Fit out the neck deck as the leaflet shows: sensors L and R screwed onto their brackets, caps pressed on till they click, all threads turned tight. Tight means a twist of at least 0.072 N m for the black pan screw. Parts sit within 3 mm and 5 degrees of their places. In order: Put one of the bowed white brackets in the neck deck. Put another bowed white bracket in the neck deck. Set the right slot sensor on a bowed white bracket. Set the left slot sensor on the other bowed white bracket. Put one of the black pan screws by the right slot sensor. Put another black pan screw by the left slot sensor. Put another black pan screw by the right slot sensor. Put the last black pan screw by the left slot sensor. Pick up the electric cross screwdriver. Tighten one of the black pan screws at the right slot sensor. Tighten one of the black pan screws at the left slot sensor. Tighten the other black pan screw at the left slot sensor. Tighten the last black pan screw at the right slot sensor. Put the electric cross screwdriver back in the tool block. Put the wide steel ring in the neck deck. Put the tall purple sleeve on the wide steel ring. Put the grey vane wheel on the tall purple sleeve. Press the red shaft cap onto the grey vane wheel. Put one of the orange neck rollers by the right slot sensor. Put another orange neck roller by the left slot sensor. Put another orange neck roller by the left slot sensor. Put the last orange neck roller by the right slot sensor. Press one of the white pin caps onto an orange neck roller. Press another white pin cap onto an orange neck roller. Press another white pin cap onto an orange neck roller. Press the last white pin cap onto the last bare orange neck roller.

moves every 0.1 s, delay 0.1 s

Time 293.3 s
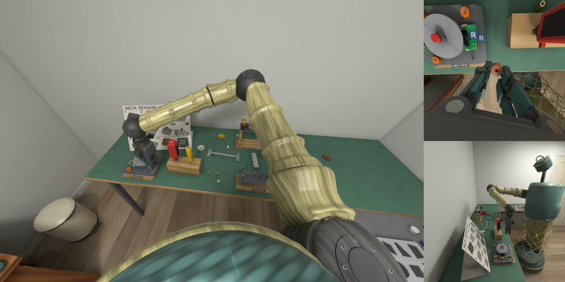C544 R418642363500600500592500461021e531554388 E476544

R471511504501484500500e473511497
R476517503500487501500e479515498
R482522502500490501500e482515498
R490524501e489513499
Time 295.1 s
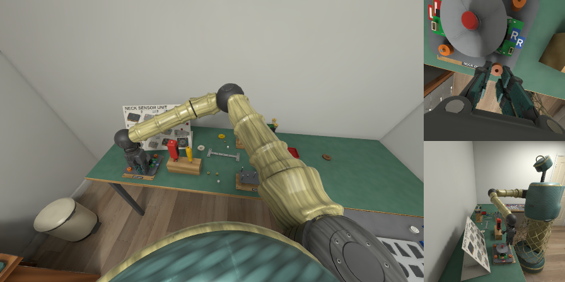C544 R402659365500600500599500488021e515565386 E476544

R502498500
hold
hold
hold
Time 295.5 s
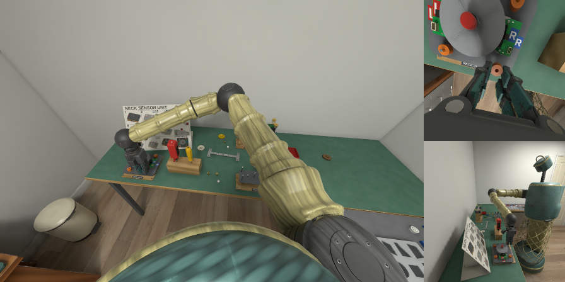C544 R403658365500600500599500488021e516565386 E476544

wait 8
R500501500
R500502500
R500503500
R500504500
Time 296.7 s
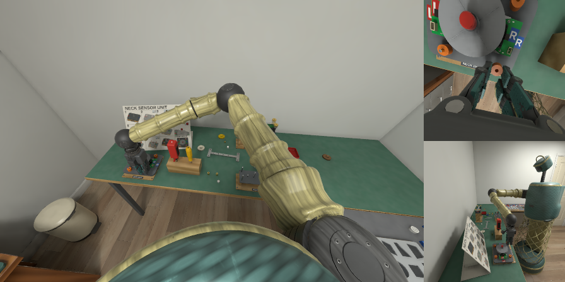C544 R403659365500600500599500488021e516565386 E476544

R500504500
R500503500
R500503499
R500504499
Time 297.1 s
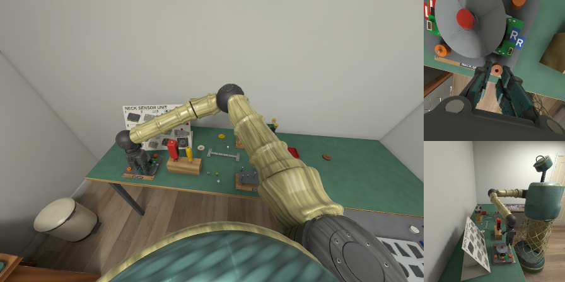C544 R403661365500600500599500488021e515566386 E476544

R500503500
hold
hold
hold
R500506500
